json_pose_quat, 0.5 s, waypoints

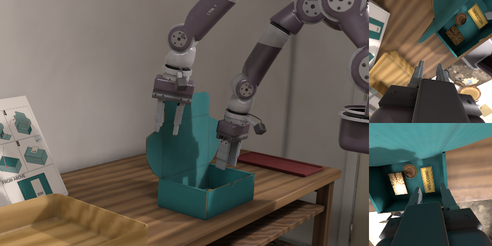R 482 46 104, 16 0 -99, -2 -100 -1, 49. L 516 299 235, 16 -1 -99, -83 -54 -13, 34. Base. Camera -266 1416 503, 54 -82 -18, -83 -55 5
{"right": {"position": [0.482, 0.046, 0.104], "rotation": [0.002, -0.997, 0.012, -0.082], "gripper": 0.049}, "left": {"position": [0.516, 0.299, 0.235], "rotation": [0.035, -0.874, 0.480, -0.074], "gripper": 0.034}, "base": [0.000, 0.000, 0.000]}

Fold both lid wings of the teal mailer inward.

{"right": {"position": [0.482, -0.035, 0.200], "rotation": [-0.030, -0.945, -0.315, -0.080], "gripper": 0.037}, "left": {"position": [0.583, 0.282, 0.230], "rotation": [0.038, -0.678, 0.724, -0.123]}}
